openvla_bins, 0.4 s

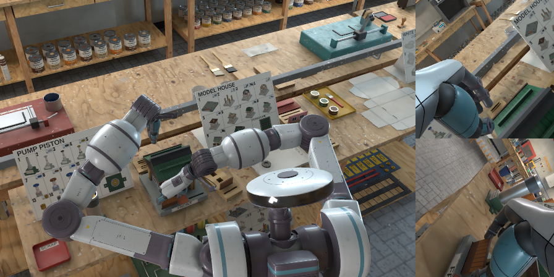R -157 245 1797, -23 48 85, -88 27 -39, 41, tips 21 15 154, 22 98 155, 8 56 78. L -213 -9 1740, -1 75 66, 17 65 -74, 18, tips 21 -39 153, 34 -77 154, 9 -77 154. Camera 1449, 3 -75 -66

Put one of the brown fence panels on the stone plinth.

128 131 131 128 128 128 57 128 128 128 128 128 128 128 128 128 128 128 128 128 128 128 40 128 128 128 128 128 128 128 128 128
